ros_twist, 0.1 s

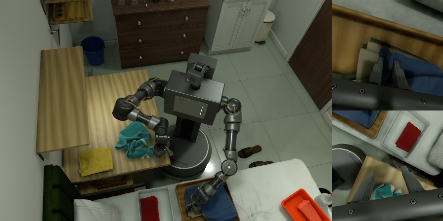R 467 -85 887, 16 9 -98, 93 -35 12, 58. L 596 193 506, 7 -10 -99, -85 -53 -1, 20. Base. Camera 1146 70 2429, -55 -12 -82, -29 96 5

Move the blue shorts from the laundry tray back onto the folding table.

right_twist: {linear: {x: 0.000, y: 0.000, z: 0.000}, angular: {x: 0.00, y: 0.00, z: 0.00}}
right_gripper: {position: 0.058}
left_twist: {linear: {x: -0.005, y: -0.002, z: 0.000}, angular: {x: 0.00, y: 0.00, z: 0.00}}
left_gripper: {position: 0.013}
cmd_vel: {linear: {x: 0.000, y: 0.000}, angular: {z: 0.00}}
